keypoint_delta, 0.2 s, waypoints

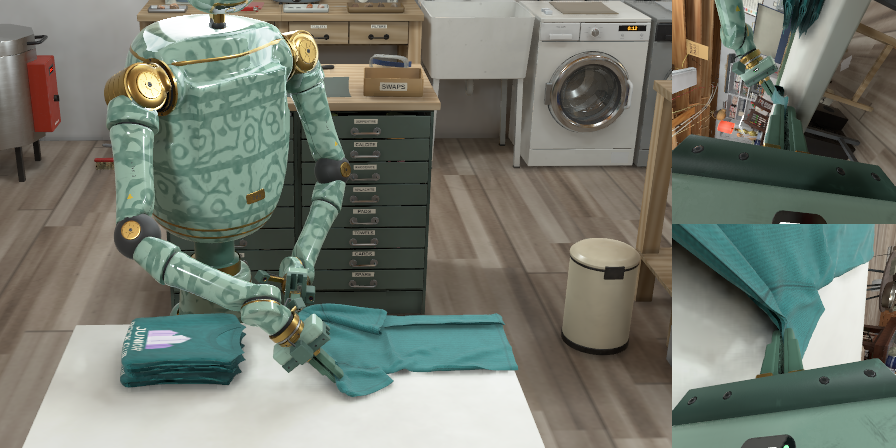R 4 1001 1638, 68 73 2, 73 -68 0, 3. L -87 1008 1908, 1 -1 -100, -9 100 -1, 3. Base. Camera 1803, 0 38 92, 100 -1 0

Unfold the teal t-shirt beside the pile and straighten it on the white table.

R491502500509493499502498499 L496500500501496500499505499 B500500500
